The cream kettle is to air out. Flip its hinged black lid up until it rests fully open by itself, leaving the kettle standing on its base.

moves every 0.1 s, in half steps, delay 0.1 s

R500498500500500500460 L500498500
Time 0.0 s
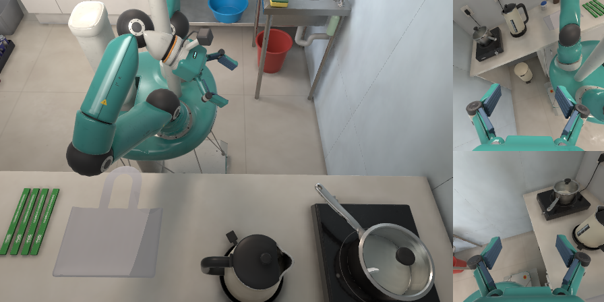C560 R507628369583555488478512403096e429642330 L516629467498564424409530528096e449606528

R500502496504508505460
R500506488513522513460
R500510481524536518460
R502516475535548520500
R505518470540554519500
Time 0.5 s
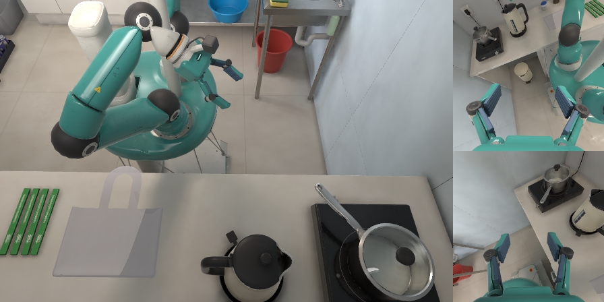C560 R507631366573565480458521412063e421636338 L516629467498564424409530528096e449606528

R506518468545558515500
R508520465548562510500
R512520463551566506500
R514518459548566502500
R518518457547566497500
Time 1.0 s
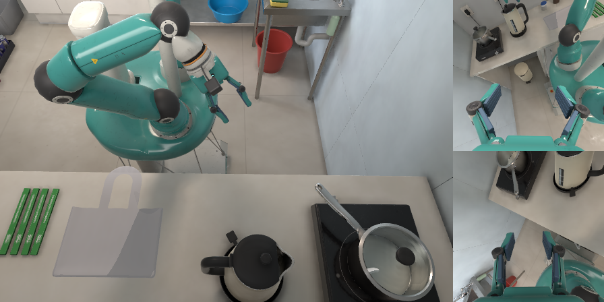C560 R510637355551583478415545472053e414617367 L516629467498564424409530528096e449606528

R520518454545566493500
R521518449543566489500
R522518443542566486500
R523516439541568484500
R523518431538568482500
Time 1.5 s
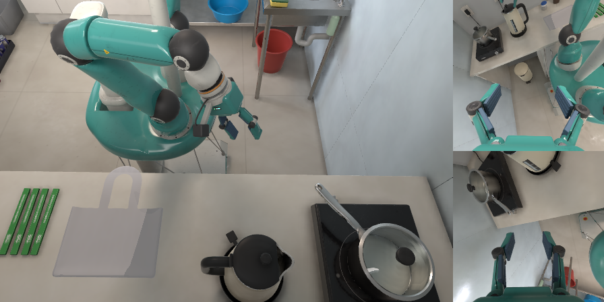C560 R516642341548586484426550545053e425606383 L516629467498564424409530527096e449606528

R521518426536568480500
R518518419536568478500
R517520414535568475500
R512520408533568474500
R506520402532570473500
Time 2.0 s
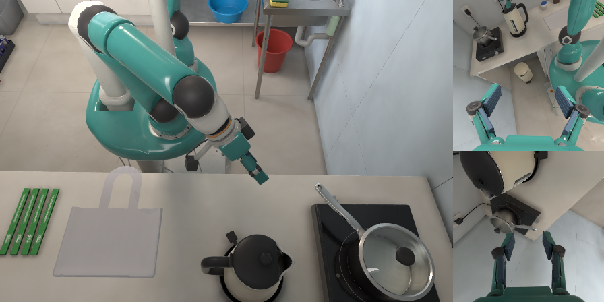C560 R521648321554582481475537589053e438602384 L516629467498564423409530527096e449606528

R497522396530570472500
R491522392528568471500
R484520399524562470500
R478518412519556474500
R480512435515542481500
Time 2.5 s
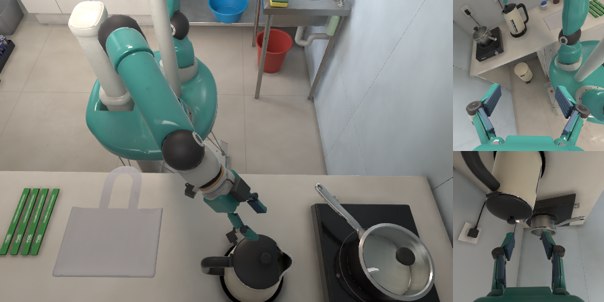C560 R518654293559573467540509591053e450603377 L517629467498564423409530527096e449606528

R486506458509526487500
R492502479503514492500
hold
hold
hold
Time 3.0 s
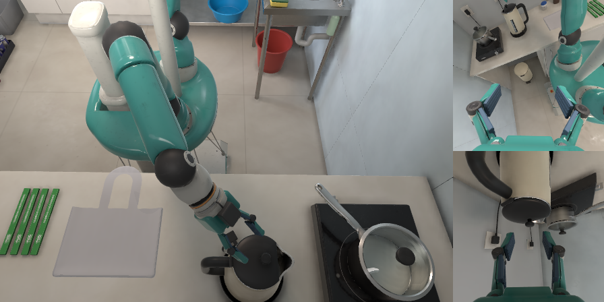C560 R516655285559570460556500583053e452603373 L516629467498564424409530528096e449606528

hold
hold
hold
R500496500
hold
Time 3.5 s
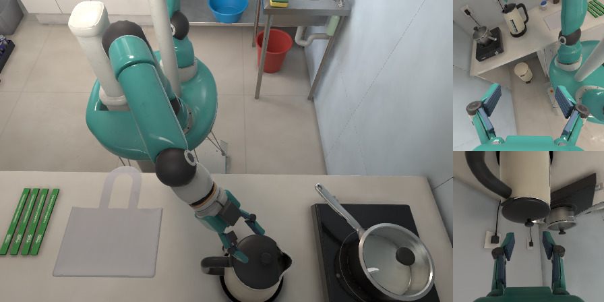C560 R516655285559570460556500583053e452603373 L516629467498564424409530528096e449606528

hold
R503500499
R513516494
R526532486
R532542480502498501500
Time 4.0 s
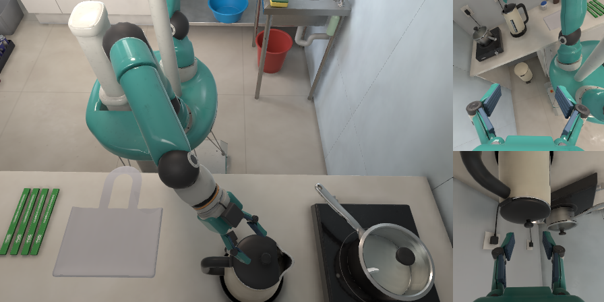C560 R518658284559570460556500583053e453604372 L516629467498564423409530527096e449606528

R533540478
R526528486
R515516491
R505506496
R501500498
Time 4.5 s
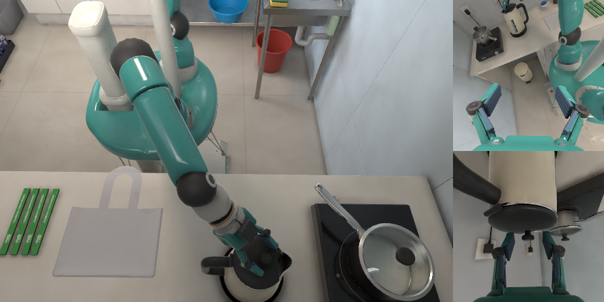C560 R524666280559571461555500583053e457607364 L517629467498564424409530527096e449606528

hold
hold
R500498500500500500465
hold
hold
hold
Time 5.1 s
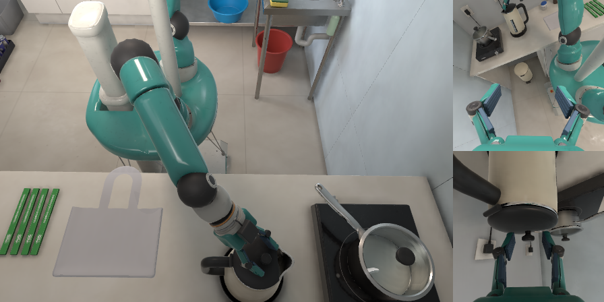C560 R525666280559571461555500583043e457607364 L517629467498564424409530528096e449606528

hold
hold
hold
hold
R497492501504500498500
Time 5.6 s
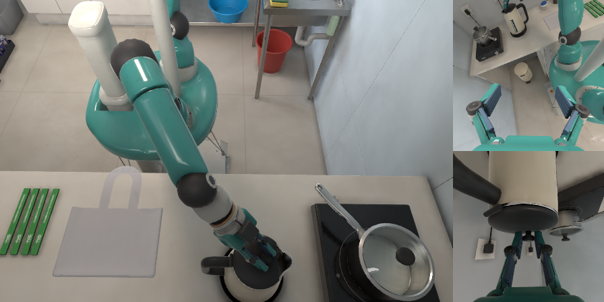C560 R524666280559571461555500583023e457607364 L516629467498564424409530528096e449606528

R493482500510498492500
R486472500518498487500
R478464500525496483500
R471464501526492481500
R467466500526486481500
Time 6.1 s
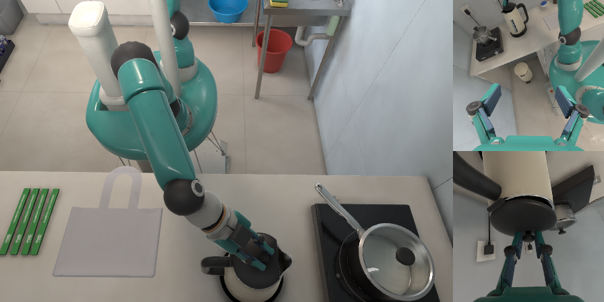C560 R522661280566569471553484583023e457608362 L517629467498564424409530528096e449606528

R464470501523484482500
R462474500523482482500
R458480499522478481500
R455486500517476480500
R457490501514476483500
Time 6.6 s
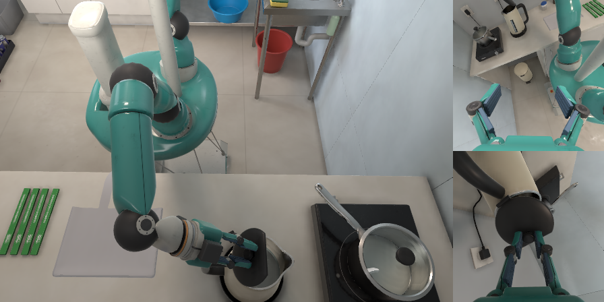C560 R511653279582558500531455584023e456615349 L517629467498564423409530528096e449606528

R460496503510476485500
R467500503506478487500
R476502501504482490500
R485502502503490495500
R493500503501496498500
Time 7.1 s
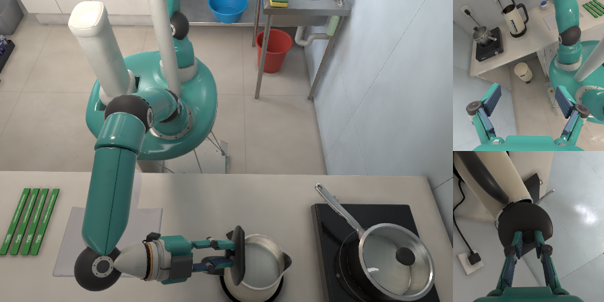C560 R502653279587546520509447584023e453624340 L516629467498564424409530528096e449606528

R499500502500498500500
R499500502
hold
R499500502500500500540
R497498501502500501540
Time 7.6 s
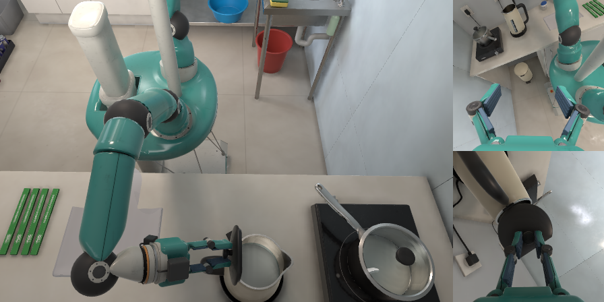C560 R502653279587545520508447585023e453624339 L517629467498564424409530528096e449606528

R496498500502500501540
R497498498500500500540
R490494496500500500540
R480486494500500500540
R461476494498504503528
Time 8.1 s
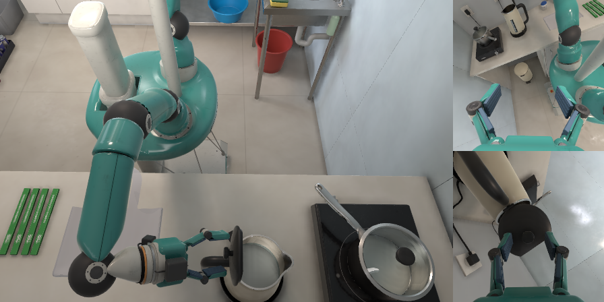C560 R501652279587545521508447584068e453624339 L517629467498564424409530528096e449606528

R444466495492512509500
R433456505486518515500
R431450522483522520500
R440452535483524520500
R454460542485522516500
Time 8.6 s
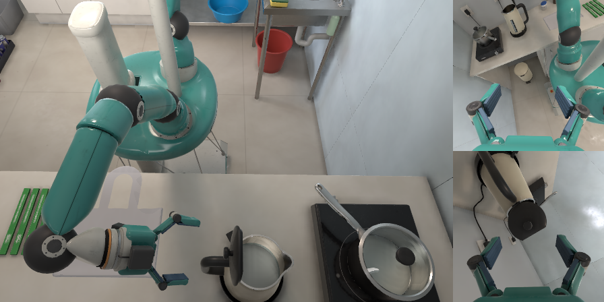C560 R484642281582557503526458587096e450614352 L516629467498564424409530528096e449606528

R472474532490514512500
R489488514496506507500
hold
hold
hold
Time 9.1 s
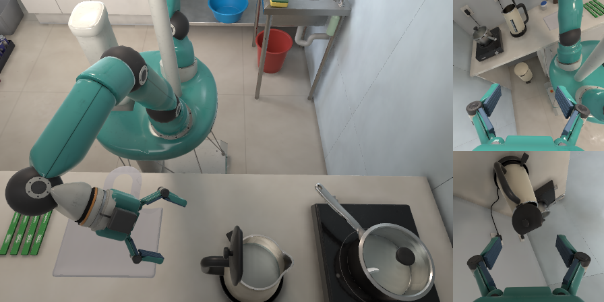C560 R479638286578562492537466586096e451609361 L516629467498564424409530528096e449606528

hold
hold
R500498500
hold
hold
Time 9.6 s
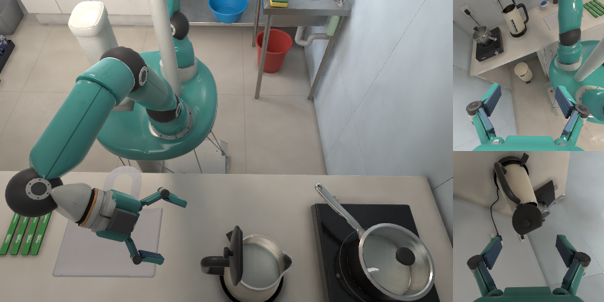C560 R479638287578562492537465586096e451609360 L516629467498564424409530528096e449606528

hold
hold
hold
hold
hold
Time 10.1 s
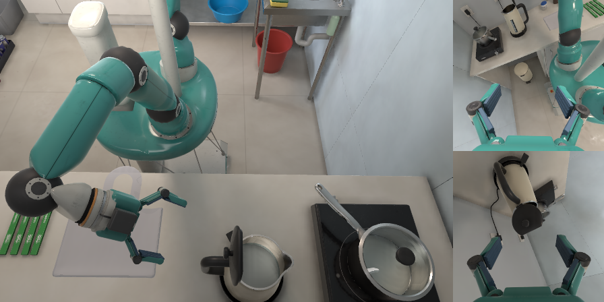C560 R479638287578562492537465586096e451609361 L516629467498564424409530528096e449606528

done
